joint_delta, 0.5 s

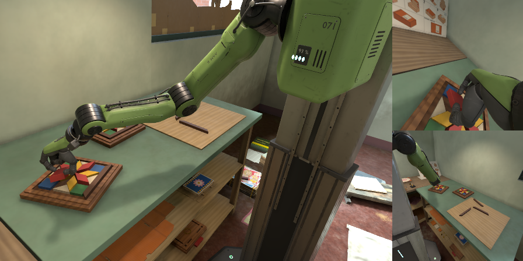R joints 16 30 74 -65 52, 537 -470 65, 3 -1 -100, 60 -80 3, 13, tips 17 27 107, 18 65 108, 6 44 64, -10 42 57. Torso joints 827. Base. Camera 690 230 572, -63 -62 -47, -73 68 9

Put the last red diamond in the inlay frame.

R504490454544500487t499503498i501495498m500500500r500499501 B500500500
